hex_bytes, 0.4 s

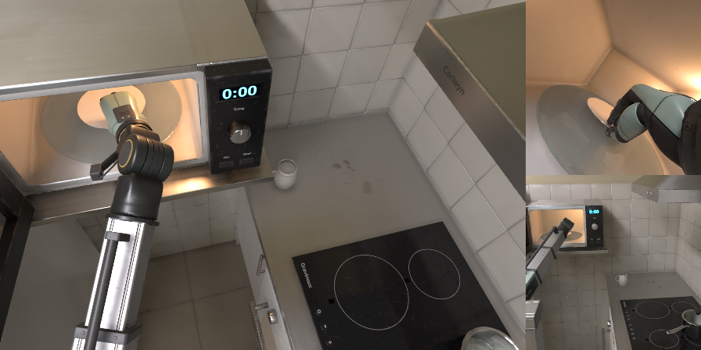R -258 633 549, -25 84 49, -39 -55 74, 4, tips 13 35 124, 20 53 123, 6 55 121, -10 43 56. Camera 1045, 7 83 56, 100 -8 0

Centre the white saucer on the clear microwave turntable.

801800800800800800E4E7FE7C28007F483980D80182A80C800800800
